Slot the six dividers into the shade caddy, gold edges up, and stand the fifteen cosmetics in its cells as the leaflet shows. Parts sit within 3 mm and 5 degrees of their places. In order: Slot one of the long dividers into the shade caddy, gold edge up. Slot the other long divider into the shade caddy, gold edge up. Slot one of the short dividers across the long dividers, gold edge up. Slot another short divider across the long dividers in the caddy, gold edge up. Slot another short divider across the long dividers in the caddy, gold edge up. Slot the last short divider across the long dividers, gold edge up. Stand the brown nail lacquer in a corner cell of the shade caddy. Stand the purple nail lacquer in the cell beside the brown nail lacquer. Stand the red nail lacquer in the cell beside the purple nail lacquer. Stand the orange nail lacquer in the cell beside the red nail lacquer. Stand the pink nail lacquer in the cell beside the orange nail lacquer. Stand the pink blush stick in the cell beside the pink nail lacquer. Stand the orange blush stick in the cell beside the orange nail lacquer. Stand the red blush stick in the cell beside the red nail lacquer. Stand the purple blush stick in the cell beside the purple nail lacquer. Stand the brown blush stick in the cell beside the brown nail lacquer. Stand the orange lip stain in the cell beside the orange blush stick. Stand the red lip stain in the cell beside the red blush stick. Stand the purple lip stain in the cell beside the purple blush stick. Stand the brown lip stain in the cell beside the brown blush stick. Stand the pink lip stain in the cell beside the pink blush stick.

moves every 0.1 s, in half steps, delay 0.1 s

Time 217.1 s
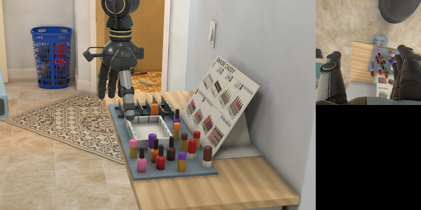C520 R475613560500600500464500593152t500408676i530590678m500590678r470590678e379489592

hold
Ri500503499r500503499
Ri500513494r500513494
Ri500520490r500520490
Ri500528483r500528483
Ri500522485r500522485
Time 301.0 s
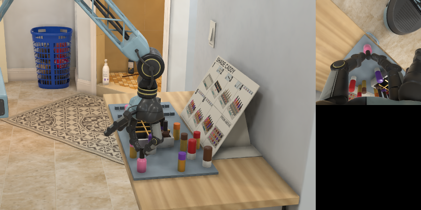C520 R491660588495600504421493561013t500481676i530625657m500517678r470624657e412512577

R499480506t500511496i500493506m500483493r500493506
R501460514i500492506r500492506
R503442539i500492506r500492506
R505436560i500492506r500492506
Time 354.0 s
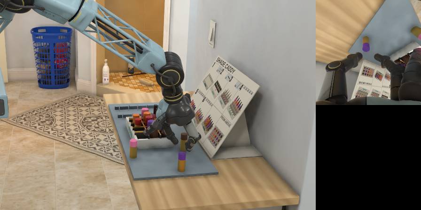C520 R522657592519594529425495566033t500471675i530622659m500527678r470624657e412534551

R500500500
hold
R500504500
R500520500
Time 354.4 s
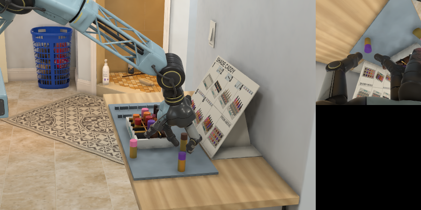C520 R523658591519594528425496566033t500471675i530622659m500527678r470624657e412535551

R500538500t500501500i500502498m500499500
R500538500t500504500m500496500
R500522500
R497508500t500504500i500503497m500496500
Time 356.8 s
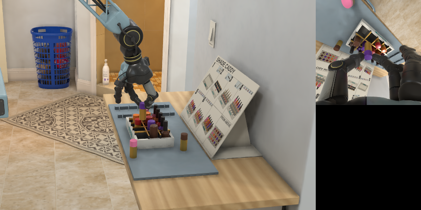C520 R488643644519594528423496564019t500477675i530594676m500520677r470605672e400504579

R497536505r500494503
R500520500
Rt500511497r500497501
R500500500r500496501
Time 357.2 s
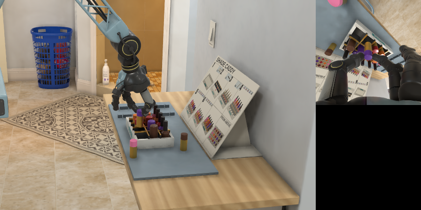C520 R487651646518594529422495563019t500477675i530594676m500520677r470600674e405506580

hold
R500502500
R500516500
R500534500499500498500
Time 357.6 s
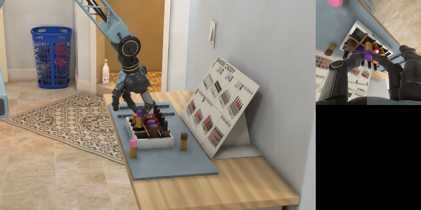C520 R487651646518594529422496563019t500478675i530594676m500520677r470595676e405507580

R500548500
R500550500
R499538498
R500524500
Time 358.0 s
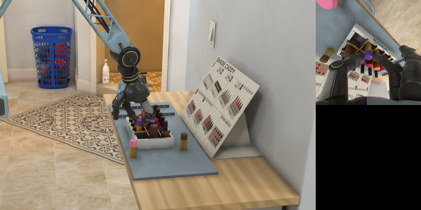C520 R487661646519594529422496563019t500478675i530594676m500520677r470595676e411510581

hold
hold
R499500498
hold
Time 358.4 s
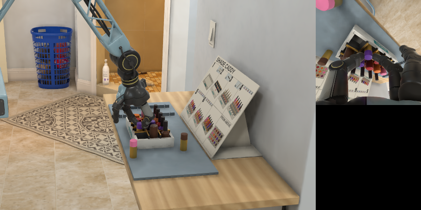C520 R487663646519594529422496563019t500478675i530594676m500520677r470595676e413511582

Rt500508497m500488496r500499501
R500502500t500503499m500496499r500499500
R500504500t500499500m500501500r500500499
R500504500r500501500
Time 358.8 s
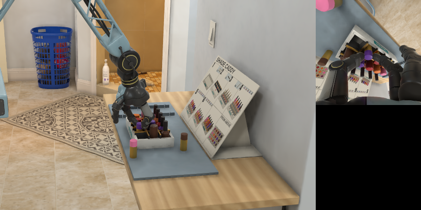C520 R487663646519594529422496563020t500478675i530594676m500521678r470594676e413511582

Rt500499500r500501500
Rt500499500m500500499
Rt500497500i500504498m500501500r500503498
R500494500
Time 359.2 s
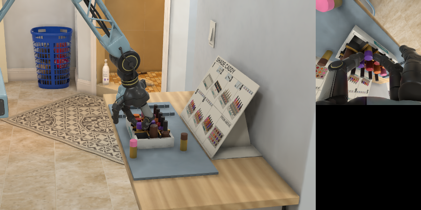C520 R487664646519594529422496563022t500476675i530594676m500522678r470596676e413511582

R500486500m500501500
R500470500i500509496r500509496
R506458498500502500500t500498500i500514493m500502500r500513493
R526446491497514503500t500497500i500520488m500503500r500519489
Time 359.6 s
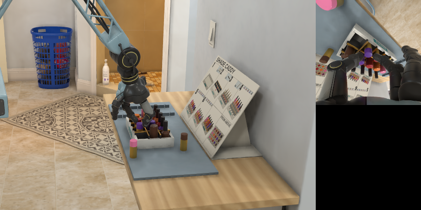C520 R487659646519594528422496563026t500474675i530602673m500523677r470603672e411510582

R550440482497528505500i500517488r500517488
R572448475495538507500i500513490m500502500r500512491
R586464466494546508500r500506495
R595480464493550511500i500504497
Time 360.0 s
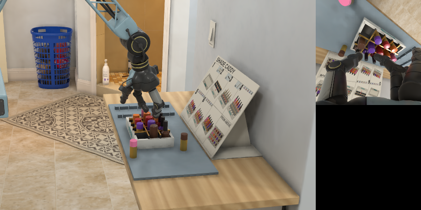C520 R498648641521595522438496578031t500471676i530621660m500526678r470619662e408505587

R596492466493550511500i500502498r500504496
R591508467493550511500
R584524467495546509500
R567538474495536507500r500501499
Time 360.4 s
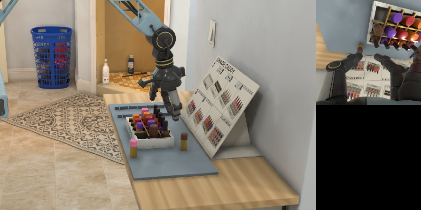C520 R517648634518598511470495595032t500471676i530624657m500526678r470624658e417508596

R546544480497524505500
R525542490498514501500
R512536496
R502522499499502498500
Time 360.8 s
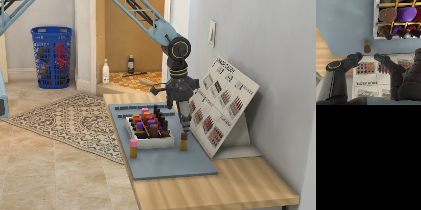C520 R526656631516598508486495599032t500471676i530624657m500526678r470624657e428516600

hold
hold
hold
R500522500
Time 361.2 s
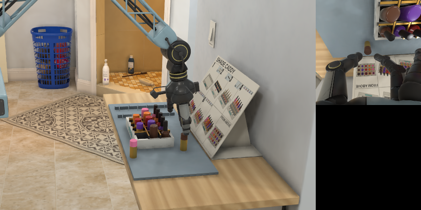C520 R526658630517598507486495599032t500471676i530624657m500526678r470624657e429517601

R502540499t500501500m500499500
R503538500t500504500m500496500
R501520502
R498508501t500504500m500496500
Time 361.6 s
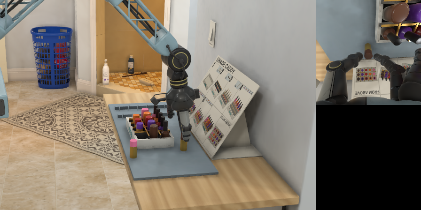C520 R527664630516598507486495599028t500473676i530624657m500525678r470624657e432520601

Rt500504500m500496500
Rt500501500m500498500
R499494498t500504499i500497503m500493498r500497503
R500476500t500508497i500494505m500487495r500493506
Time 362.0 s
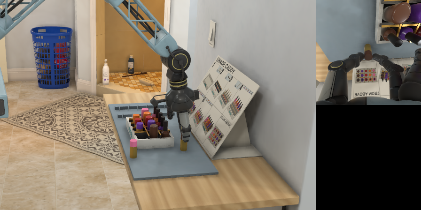C520 R527665630517598507486495599023t500476676i530624657m500522678r470624657e433521601

R497454500500498500500t500511496i500493506m500484494r500493506
R484428503500490500500i500492506r500492506
R467412507500480500500t500511497i500492506m500485495r500492506
R442416508500466500500i500492506r500492506
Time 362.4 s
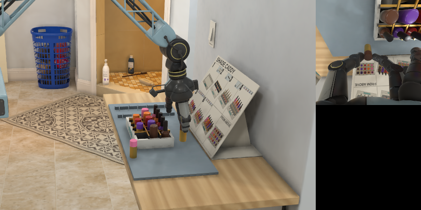C520 R525654631517598508481496598019t500477675i530616664m500520677r470616664e428516600

R422430512500452500500i500492505r500492505
R406448512501444502500i500492505r500492505
R399462513501440502500i500492505r500492505
R398486514501438502500i500492505m500484494r500492505
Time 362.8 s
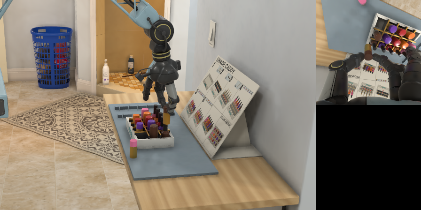C520 R508640633514598512449496586019t500478675i530607670m500520677r470606670e413506595

R403506514500440503500i500492504r500493504
R429534511500456503500
R459552507503474503500i500495502
R483554504
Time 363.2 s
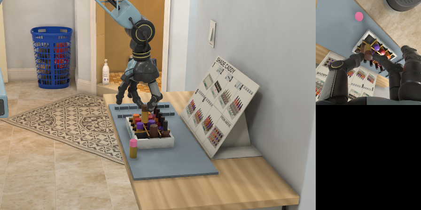C520 R491642635509598515423497564019t500478675i530598675m500520677r470599675e404502588

R494542499
R498522501
hold
hold
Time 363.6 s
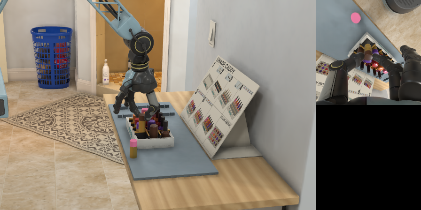C520 R489651636507598517420495560019t500478675i530596676m500520677r470599675e408506586

hold
R500518500
R500536500
R500548500
R500548500
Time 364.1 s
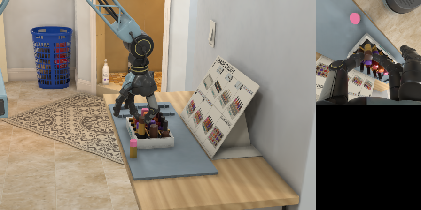C520 R489655636507598517420495560019t500478675i530596676m500520677r470599675e411508585

R497538500
R500524500
R500510500
hold
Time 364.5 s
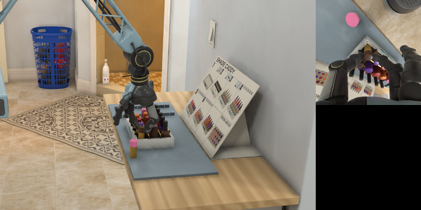C520 R489663636506598517420495560019t500478675i530596676m500520677r470599675e415511585

hold
hold
R500502500t500505498m500492497r500499500
Rt500499500m500499500r500499500
R500502500m500501500r500501500
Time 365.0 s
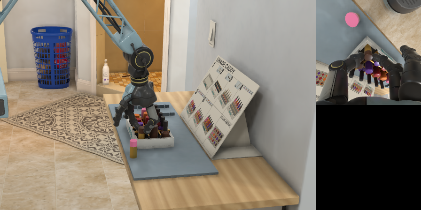C520 R489663636507598517420495560019t500477675i530596676m500520677r470598675e416512585

Rt500499500r500501500
Rt500499500m500501500
Rt500499500
R500494500t500497500m500503500
R500484500
R498468494500502500500i500504498r500503498
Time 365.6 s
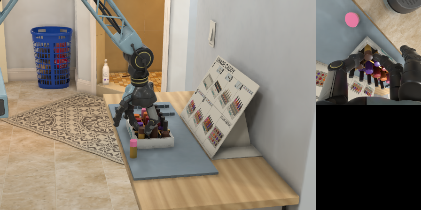C520 R489663636507598517420495560024t500475676i530596676m500523678r470599675e416512585

R493458482500510500500i500515492r500514492
R484462451500526500500t500498500i500517490m500502500r500519487
R476478424500542500500i500516490r500518487
R476498414500546500500i500514490r500510492
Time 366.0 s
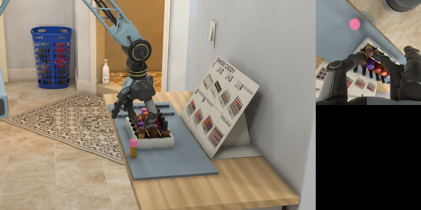C520 R488656631508598516426495567029t500473676i530608670m500525678r470612668e409506585

R479510424500540500500t500499500i500511492r500509493
R482516443498530501500i500508493
R487512459498522501500r500505496
R494506479i500503498r500503497
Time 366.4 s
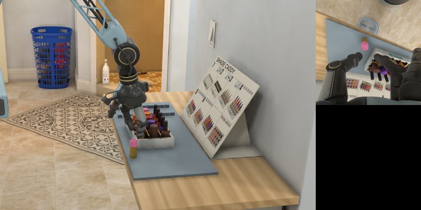C520 R483657615513598513448495586032t500471676i530622659m500526678r470621660e402502585

Rr500502498
Rr500503497
hold
R500504500
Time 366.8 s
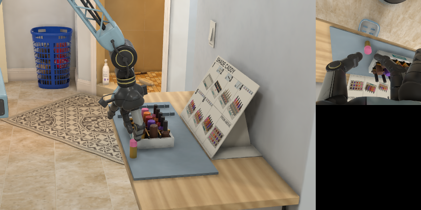C520 R483658613513598512452495588032t500471676i530625657m500526678r470622660e401502585

R500522500500502500500
R500540500t500501500m500499500r500503498
R500538500t500505500m500496500
R500522500
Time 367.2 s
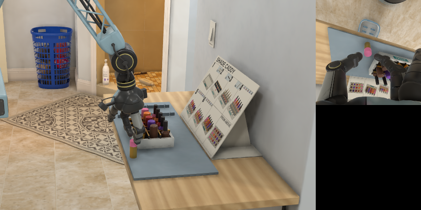C520 R483662613513598512453495588032t500471676i530625657m500526678r470623659e405504585

R500508500m500496500
Rt500504500m500496500
Rt500503499i500499501m500496499r500499501
R500496500t500507498i500495504m500490497r500494505
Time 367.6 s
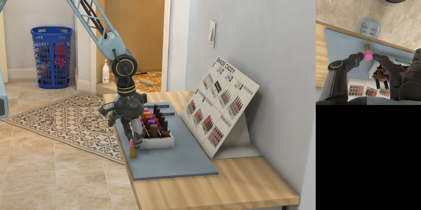C520 R483665613513598512453495588023t500476676i530625657m500522678r470624657e407506584

R500478503t500510496i500493506m500484494r500493506
R499458508500504500500i500493506m500484494r500492506
R497436525499512498500t500511496i500492506m500484494r500492506
R497426547500522500500i500492506r500492506
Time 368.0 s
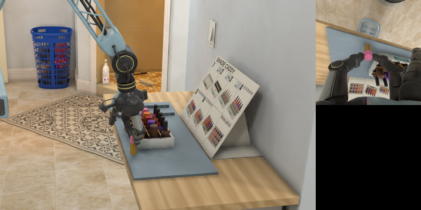C520 R483661613513598512454495589019t500478675i530619662m500520677r470618662e404503586

R497428572500532500500i500492506r500492505
R496440586500538500500t500510497i500492505r500492505
R495454592500540500500i500492505r500492505e481472572
R496466593501540502500r500492505e491484549
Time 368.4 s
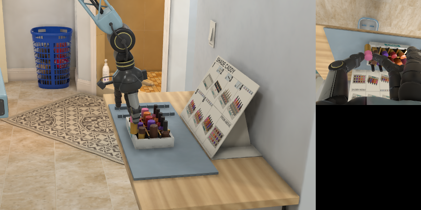C520 R482647627516598509474496596019t500478675i530609669m500520677r470608669e396494601

R497476588501542502500i500494503r500492505e499492537
R498484589500540500500r500493504e508498535
R497490591500540500500i500495502e514502533
R497494591501540502500i500495502e521506529
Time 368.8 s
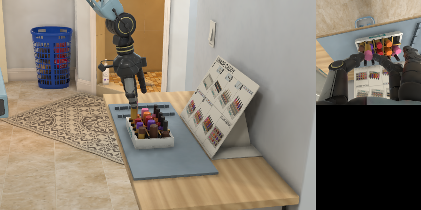C520 R481641645518598503504496600019t500478675i530601673m500520677r470599675e395491610

R497500588501540502500i500495502e529510526
R497506588502540499500e539516522
R497512588502540499500e548522520
R496524578500536500500e551526525
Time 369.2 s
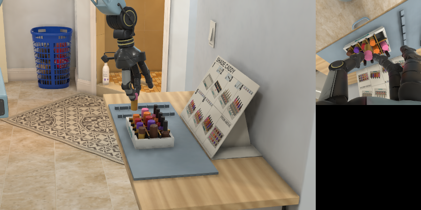C520 R481640662518598499529496596019t500478675i530596675m500520677r470597676e401493617

R498536561500528500500e549526535
R499542540502518499500e536520538
R498538517e524514532
R498526504500502500500
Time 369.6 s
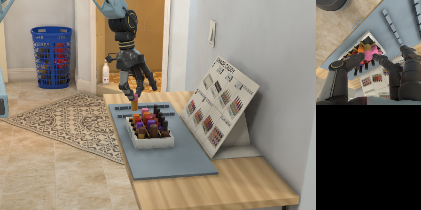C520 R480647677518598494552496585019t500478675i530595676m500520677r470597676e410498623

R499512498
hold
hold
hold
